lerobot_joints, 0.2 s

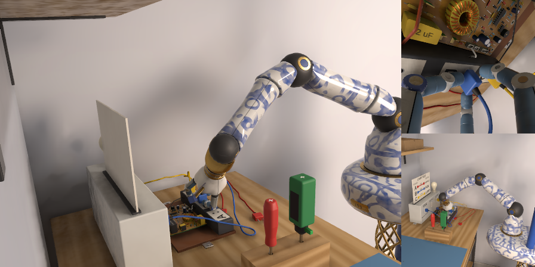R joints 25 58 33 78 107 -73 -57, 608 -206 60, -3 -62 -78, 2 -79 62, 30, tips 0 -15 141, 25 12 146, -25 12 146. Torso joints 526. Base. Camera 1015 659 520, -42 -87 -26, -89 44 -6
{"j1.pos": 25.1, "j2.pos": 57.5, "j3.pos": 33.4, "j4.pos": 78.4, "j5.pos": 107.3, "j6.pos": -72.8, "j7.pos": -56.5, "grip.pos": 21, "thumb_x.pos": 0.0, "thumb_y.pos": -14.7, "thumb_z.pos": 140.9, "index_x.pos": 24.6, "index_y.pos": 12.0, "index_z.pos": 146.1, "middle_x.pos": -24.7, "middle_y.pos": 11.7, "middle_z.pos": 146.1, "t1.pos": 526.0, "forward.pos": 0.0, "left.pos": 0.0, "turn_left.pos": 0.0}

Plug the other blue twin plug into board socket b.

{"j1.pos": 25.1, "j2.pos": 58.0, "j3.pos": 33.2, "j4.pos": 78.1, "j5.pos": 107.3, "j6.pos": -72.7, "j7.pos": -56.5, "grip.pos": 36, "thumb_x.pos": 0.0, "thumb_y.pos": -36.7, "thumb_z.pos": 147.9, "index_x.pos": 26.6, "index_y.pos": 16.0, "index_z.pos": 147.1, "middle_x.pos": -28.4, "middle_y.pos": 17.4, "middle_z.pos": 146.5, "t1.pos": 525.7, "forward.pos": 0.0, "left.pos": 0.0, "turn_left.pos": 0.0}
